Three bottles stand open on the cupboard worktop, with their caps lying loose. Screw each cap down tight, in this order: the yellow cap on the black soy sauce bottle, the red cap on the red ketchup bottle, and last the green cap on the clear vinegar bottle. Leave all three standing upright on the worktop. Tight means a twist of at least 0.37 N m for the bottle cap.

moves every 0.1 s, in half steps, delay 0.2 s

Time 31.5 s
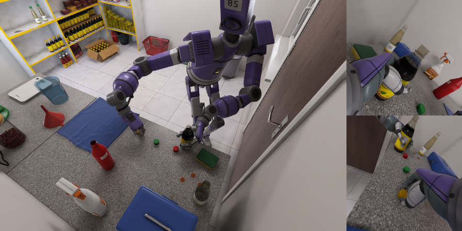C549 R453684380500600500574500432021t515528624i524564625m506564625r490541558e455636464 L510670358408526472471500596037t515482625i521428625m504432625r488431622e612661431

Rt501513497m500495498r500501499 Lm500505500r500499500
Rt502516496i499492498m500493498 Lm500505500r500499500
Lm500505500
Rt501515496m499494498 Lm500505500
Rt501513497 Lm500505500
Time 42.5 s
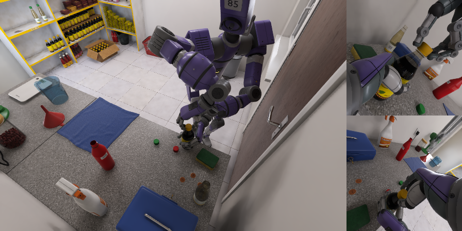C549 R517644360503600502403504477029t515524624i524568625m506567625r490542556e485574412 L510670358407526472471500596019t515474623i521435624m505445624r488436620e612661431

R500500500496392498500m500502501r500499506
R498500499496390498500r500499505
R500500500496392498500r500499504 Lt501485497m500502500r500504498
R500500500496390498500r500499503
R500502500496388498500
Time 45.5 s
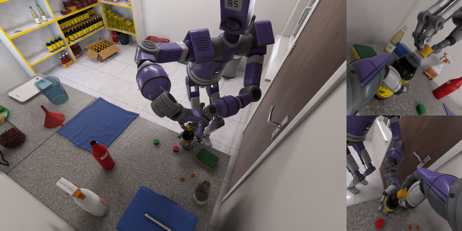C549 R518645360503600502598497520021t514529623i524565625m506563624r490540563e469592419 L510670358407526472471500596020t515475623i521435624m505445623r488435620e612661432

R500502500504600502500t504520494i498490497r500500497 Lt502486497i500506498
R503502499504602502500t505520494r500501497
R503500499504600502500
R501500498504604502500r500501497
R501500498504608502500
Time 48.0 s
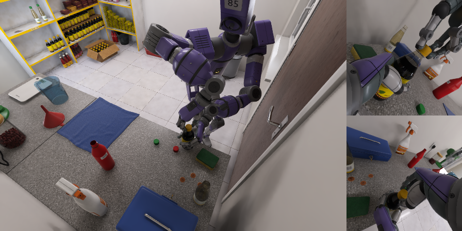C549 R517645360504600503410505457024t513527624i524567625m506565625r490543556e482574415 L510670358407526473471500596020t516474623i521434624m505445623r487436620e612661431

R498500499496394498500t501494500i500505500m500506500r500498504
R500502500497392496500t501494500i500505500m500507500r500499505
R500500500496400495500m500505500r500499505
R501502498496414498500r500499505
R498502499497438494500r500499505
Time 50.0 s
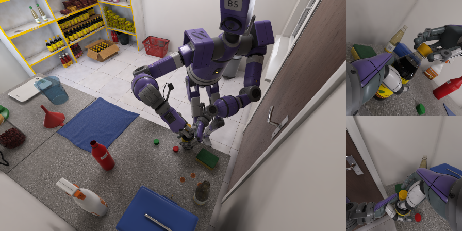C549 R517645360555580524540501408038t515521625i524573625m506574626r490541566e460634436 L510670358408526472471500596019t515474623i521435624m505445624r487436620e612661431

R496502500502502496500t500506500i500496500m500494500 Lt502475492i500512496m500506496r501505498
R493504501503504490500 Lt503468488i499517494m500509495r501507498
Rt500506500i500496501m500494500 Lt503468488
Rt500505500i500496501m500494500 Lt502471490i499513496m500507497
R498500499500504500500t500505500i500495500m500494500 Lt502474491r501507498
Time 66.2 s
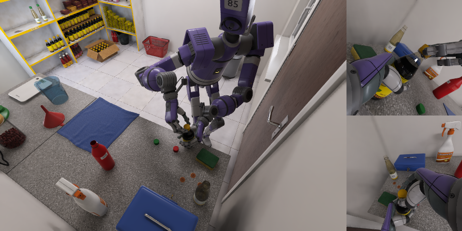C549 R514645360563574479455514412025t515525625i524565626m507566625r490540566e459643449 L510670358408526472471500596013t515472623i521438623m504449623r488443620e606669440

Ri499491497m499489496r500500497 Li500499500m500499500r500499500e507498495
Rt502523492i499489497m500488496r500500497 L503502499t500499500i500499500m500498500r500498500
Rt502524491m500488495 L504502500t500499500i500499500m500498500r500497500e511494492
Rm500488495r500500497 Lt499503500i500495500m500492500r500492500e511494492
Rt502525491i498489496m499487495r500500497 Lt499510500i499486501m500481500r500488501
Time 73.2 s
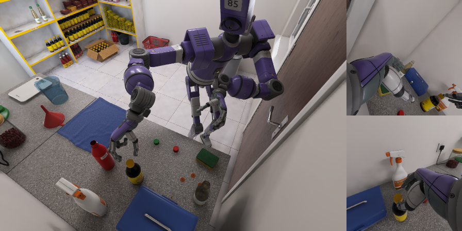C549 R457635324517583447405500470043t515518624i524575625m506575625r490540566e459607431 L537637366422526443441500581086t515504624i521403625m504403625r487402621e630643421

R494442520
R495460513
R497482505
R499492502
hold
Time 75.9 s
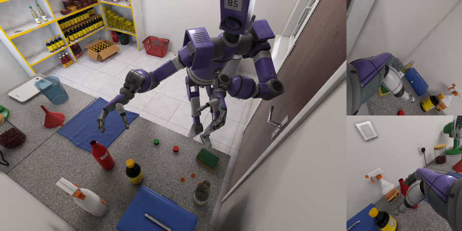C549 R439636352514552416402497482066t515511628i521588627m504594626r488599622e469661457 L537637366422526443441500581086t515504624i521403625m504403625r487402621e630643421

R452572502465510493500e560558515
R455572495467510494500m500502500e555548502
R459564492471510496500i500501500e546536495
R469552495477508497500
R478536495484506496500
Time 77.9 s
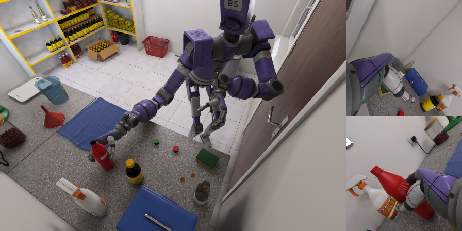C549 R423663329506514401400500494065t515509625i521587626m504590625r488592622e487673438 L537637366422526443441500581086t515504624i521403625m504403625r487402621e630643421

R501502480
hold
Rt500499500
hold
Rt500504500i500496500m500497500r500497500
Rt500505500i500494500m500495500r500495500
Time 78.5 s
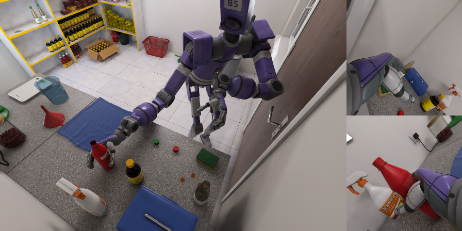C549 R424664325506514401400500494073t515503624i521591625m504591625r488592622e488671433 L537637366422526443441500581086t515504624i521403625m504403625r487402621e630643421

Rt500505500i500494500m500495500r500495500
Rt500505500i500494500m500495500r500495500
Rt500505500i500494500m500495500r500495500
Rt500505500i500495500m500495500r500495500
Rt500505500i500495500m500495500r500495500
Rt500504500i500495500m500495500r500495500
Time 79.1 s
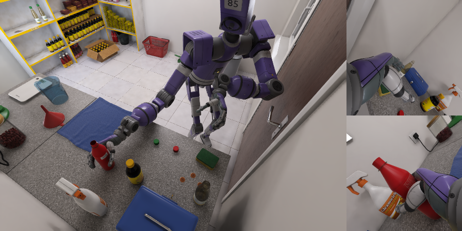C549 R424664325506514401400500494057t515510624i521581625m504583625r488584622e488671433 L537637366422526443441500581086t515504624i521403625m504403625r487402621e630643421

Rt500504500i500495500m500495500r500495500
Rt500504500i500496500m500495500r500495500
Rt500504500i500496500m500495500r500495500
Rt500504500i500496500m500495500r500495500
Rt500504500i500496500m500495500r500495500
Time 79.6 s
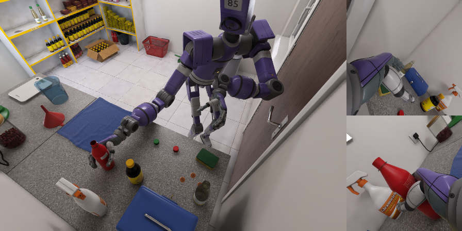C549 R424664325506514401400500494043t515517624i521574625m504575625r488576622e488671433 L537637366422526443441500581086t515504624i521403625m504403625r487402621e630643421

Rt500504500i500496500m500495500r500495500
Rt500504500i500496500m500495500r500495500
Rt500504500i500496500m500495500r500495500
Rt500499500i500501500m500495500r500495500
Rt500499500m500495500r500495500
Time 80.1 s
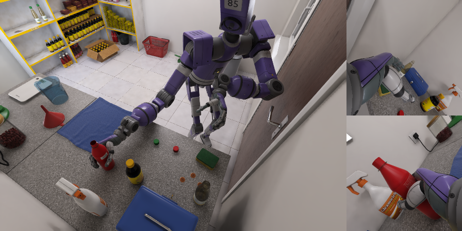C549 R424664325506514401400500494031t515522624i521568625m504567626r488568622e488671433 L537637366422526443441500581086t515504624i521403625m504403625r487402621e630643421

Rm500495500r500495500
Rm500495500r500495500
Rm500494500r500495500
Rm500494500r499500500
Rm500494500
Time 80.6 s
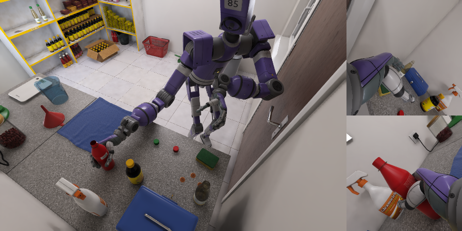C549 R424664325506514401400500494029t515521624i521570625m504559626r488561622e488671433 L537637366422526443441500581086t515504624i521403625m504403625r487402621e630643421

Rm500494500r500501500
Rt500507499i500498500m500499499r500499500
Rt501516497i500493499m500498498r500498499
Rt502524494i500489497m500496496r500497499
Ri500489497m500494496r501496499
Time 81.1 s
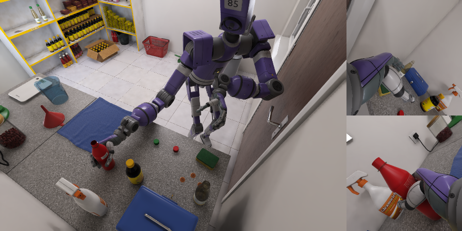C549 R424664325506514401400500494023t515523624i521569625m504554626r487560622e488672433 L537637366422526443441500581086t515504624i521403625m504403625r487402621e630643421

Rt501518495i500490498m500492497
Ri500493499r501496499
hold
Rm501495498
hold
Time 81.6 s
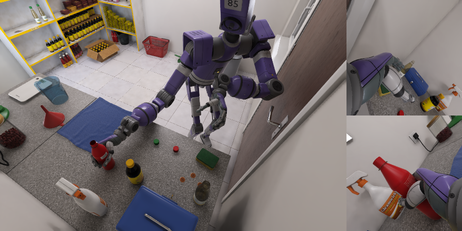C549 R424664325506514401400500494014t516529623i521563624m504551624r488558621e488672433 L537637366422526443441500581086t515504624i521403625m504403625r487402621e630643421

R500498500
R499484506
R502466514
R517454527498496499500
R537454537500490500500
R564468538500482500500e487516563
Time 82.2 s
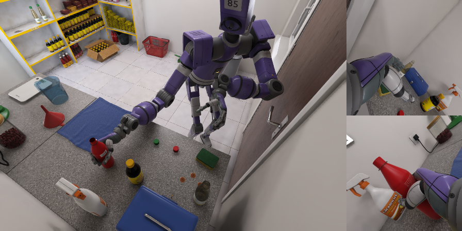C549 R425659328507514401400500493014t515529623i521563624m505552624r488558621e488673436 L537637366422526443441500581086t515504624i521403625m504403625r487402621e630643421

R585480531500476500500e487516568
R597488526500472500500e492514566
R598488524500472500500e494508558
R598490524500474500500e495504554
R600492525500474500500e495504552
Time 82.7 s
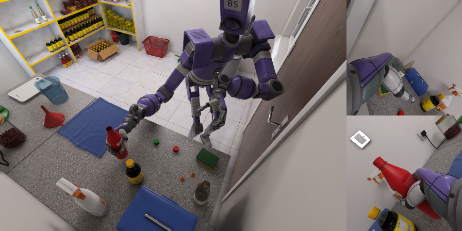C549 R446654336526514404403500474014t515529623i521563624m505552624r488558621e487677451 L537637366422526443441501581086t515504624i521403625m504403625r487402621e630643421

R599494522499474502500
R602494522502472501500
R598496520502474501500
R601498519500476500500
R599500518499478502500
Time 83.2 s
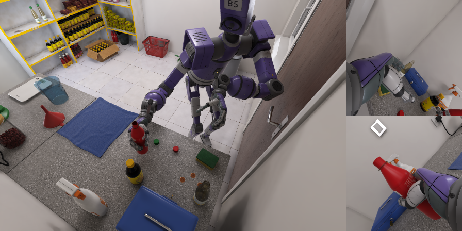C549 R472653342546514412411500453014t515529623i521563624m505552624r488558621e487678462 L537637366422526443441500581086t515504624i521403625m504403625r487402621e630643421

R600500516499476502500r500496498
R600502516500476500500
R601504514500478500500
R601504514500480500500r500498499
R599504514499480502500e513506505
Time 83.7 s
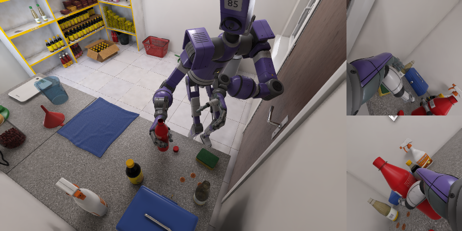C549 R499654346562513423422499437014t515529623i521563624m505552624r488558620e491681467 L537637366422526443441501581086t515504624i521403625m504403625r487402621e630643421

R601504514499478502500e512506504
R599506514499478502500e513508500
R591506512500482500500e516508495
R578506511502484501500e513508496
R554510508502488501500e510504498
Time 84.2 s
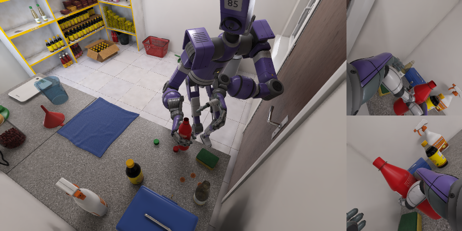C549 R525655350575512435434498425014t515529623i521563624m505552624r488558620e497683467 L537637366422526443441500581086t515504624i521403625m504403625r487402621e630643421

R531516505500492500500e505502503
R514524503e500500509
R506526501e499500511
R502526501e500498509
R500522500501500503500e498498508
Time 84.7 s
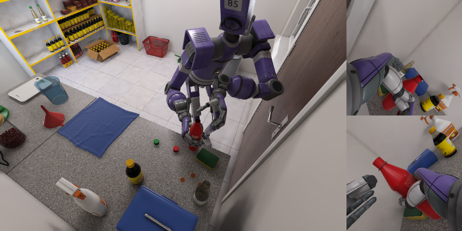C549 R533660351578512439439498421014t515529623i521563624m505552624r488558620e499684468 L537637366422526443441500581086t515504624i521403625m504403625r487402621e630643421

R499516502e497500505
Re499500502
hold
hold
Rt501513497i500495499m500496499r500499500
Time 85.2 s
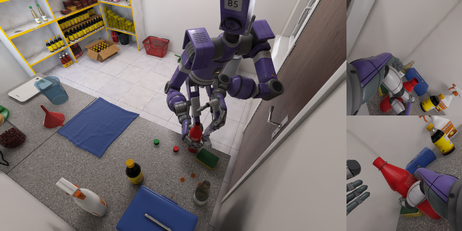C549 R533664351578513439439498421014t515529623i521563624m505552624r488558620e498684470 L537637366422526443441500581086t515504624i521403625m504403625r487402621e630643421

R497498501t500504499i500498499m500499499
Rt500499500i500501500m500501500r500501500
R497500501i500502500m500501500r500501500
R498500504t501500500i500502501m500502500r500502500
R498500504t501499500i500502500m500502500r500503500
R498500504t500495500i500506501m500508500r500506500
R497500501t500488501i500515501m500519501r500515501
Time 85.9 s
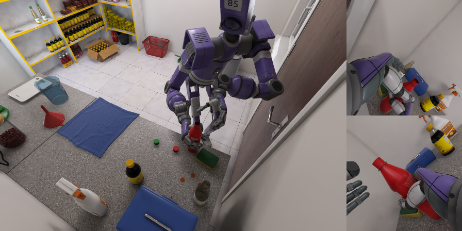C549 R533663352578513439439498421020t515525623i521566624m504554624r488560621e498684470 L537637366422526443441500581086t515504624i521403625m504403625r487402621e630643421

R497500501t500481501i500523501m500524501r500521501
R497502501t500481501i500529499m500524501r500517501
R498502504t500482500i500521499m500520500r500520500
Rt500487500i500510500m500518500r500516500
R497500501t500494500i500500501
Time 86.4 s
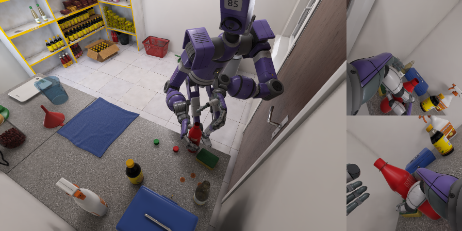C549 R532663352578513439439498421069t515505624i521595625m504582626r488582622e497683471 L537637366422526443441500581086t515504624i521403625m504403625r487402621e630643421

R497500501t500499500i500496501
R496500503t500502500
R493498505i500498500
R482496513
R469492524
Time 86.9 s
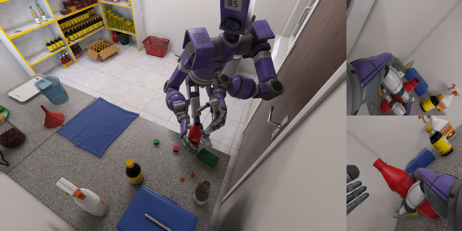C549 R531664353578513439439498421085t515497624i521597626m504596626r487596622e496683471 L537637366422526443441500581086t515504624i521403625m504403625r487402621e630643421

R457490534
R449486537
R440476532
R441466521
R452466509
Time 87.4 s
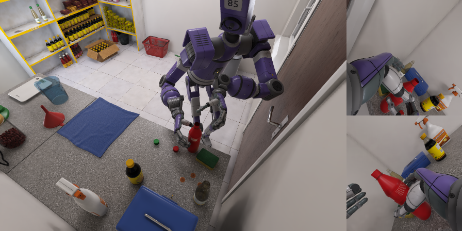C549 R521661360578514439439498421084t515498624i521596626m504596626r487596622e485674481 L537637366422526443441500581086t515504624i521403625m504403625r487402621e630643421

R467472503
R482484500
R493494501
hold
hold
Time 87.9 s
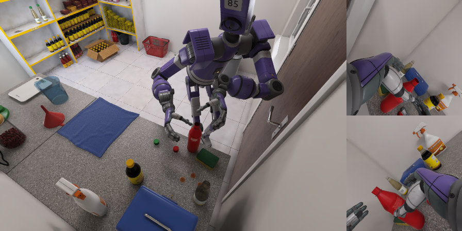C549 R512654362578513439439498421084t515498624i521596626m504596626r487596622e477667482 L537637366422526443441500581086t515504624i521403625m504403625r487402621e630643421

hold
Rt500499500i500501500r500499500
Rt500496500i501505500m500503500r500482498
Rt500493499i502507499m501507500r501454481
Rt501492499i502507499m502509500r502447456
Ri502505499r502466450
Rr502488468
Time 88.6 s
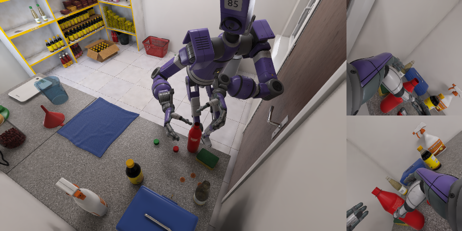C549 R512654362578513439439498421094t515493624i522602625m505601626r488562612e477667482 L537637366422526443441500581086t515504624i521403625m504403625r487402621e630643421

Rt500499500
Rr500500494
Rt500502501i500497501m500498500
R496500498500496504500t500508501i500492501m500492499
R496502495501492512500t500513501i500489501m500489500
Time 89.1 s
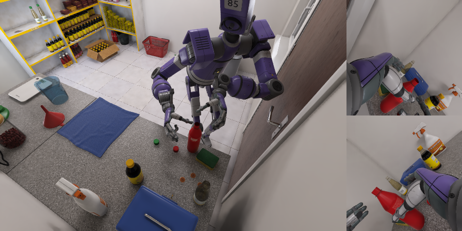C549 R512654362578513439439498421096t515488623i524606624m506606626r490540568e477667482 L537637366422526443441500581086t515504624i521403625m504403625r487402621e630643421

R494502495502488522500t500512500i500488500m500488500
R494502495503484529500t500512500i500489500m500488500
R493504492504480531500t499513500i500488500m500488500
R493504492504480531500t499512500i500488500m500488500
R493504492504480531500t500506500i500495500m500495500
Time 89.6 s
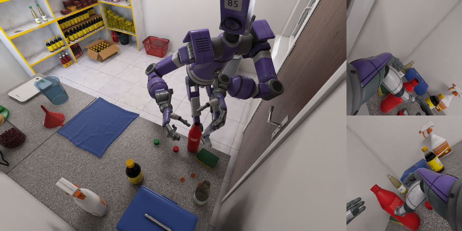C549 R511655361581528447448490415070t515505624i524589625m506589625r490540566e463650478 L537637366422526443441501581086t515504624i521403625m504403625r487402621e630643421

R493504492503480533500t500504500i500495500m500495500
R496504491502482530500i500498500m500498500
R497504494501484528500t501509499i500495499m500495499r500500498
R497506492502486526500t500501500i500499500m500499500r501500500e489416460 Le500500500
R497506492504486522500r500500501e496460473 Le498500499
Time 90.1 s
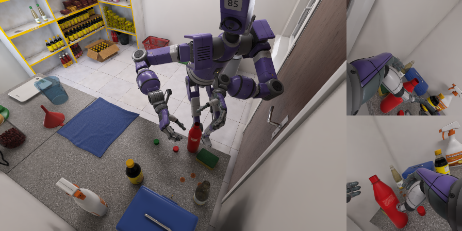C549 R509657360577551462468480407050t515515624i524579625m506580625r490540566e452621467 L537637366422526443441500581086t515504624i521403625m504403625r487402621e630643421

R497504494504486522500
R497502496502482526500
R496504495502480530500e502516488
R496506491503480533500e502514479
R496506491503480533500e502516479
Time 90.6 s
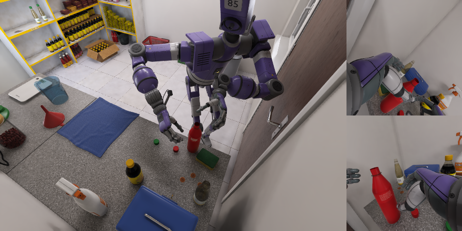C549 R508659359568568474486477404048t515516624i524578625m506579625r490540566e452618462 L537637366422526443441501581086t515504624i521403625m504403625r487402621e630643421

R497506492503482533500e503510472
R497506492503482533500e503510472
R497506492503480533500
R497506492503480533500
R497506494503480533500
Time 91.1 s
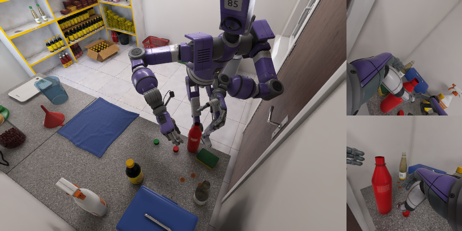C549 R506661357548586487509480403048t515516624i524578625m506579625r490540566e453621455 L537637366422526443441500581086t515504624i521403625m504403625r487402621e630644421

R497508494503480533500
R499506493503480533500
R499506493503480533500
R499508493504482531500
R499508493503482529500
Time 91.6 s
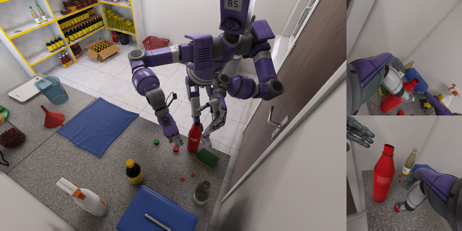C549 R505663355522597496532489406048t515516624i524578625m506579625r490540566e454617446 L537637366422526443441501581086t515504624i521403625m504403625r487402621e630644421

R498506495502484526500
R499504497501490519500
R499502497501494512500
hold
hold
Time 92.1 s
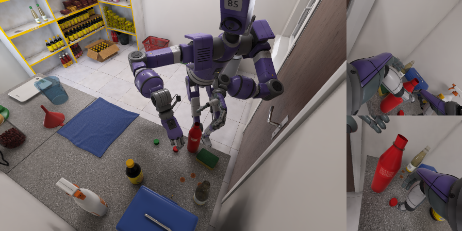C549 R504665354501600500545499411048t515516624i524578625m506579625r490540566e455615440 L537637366422526443441500581086t515504624i521403625m504403625r487402621e630644421

R500502500i500499500m500499500 L498502499499500502500t500498500i500502500m500501500r500501500
R500516500t500501500 L490516493498502504500t500495500i500506500m500505500r500506500
R500532500t500507499i500497499m500497499r500500499 L483532484497506505500t500498500i500502500m500501500e499514506
R499548497t500502500i500498500m500498500r501500500 L475550475495512509500t500492501i500505501m500503500e499522511
R499554497t500504500i500497500m500497500 L471558469494514511500t500498500i501501500m500502500
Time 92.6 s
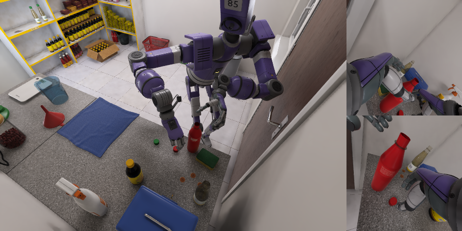C549 R504667354500600500546500411047t515516624i524577625m506578625r490540566e455615440 L535639365421524443442500581079t515500624i520407625m504405625r488405621e630645421

R498548499t501511499i499494500m500494499r500500498 L469564468493514510500m500503500e483550525
R498536499t500501500i500499500m500499500r499500500 L466564471493512510500e474552529
R500528500t500497500 L464560474496508507500
R500528500m500502501r500500501 L461558475498504504500e455534522
R500528500 L464550479e449534523
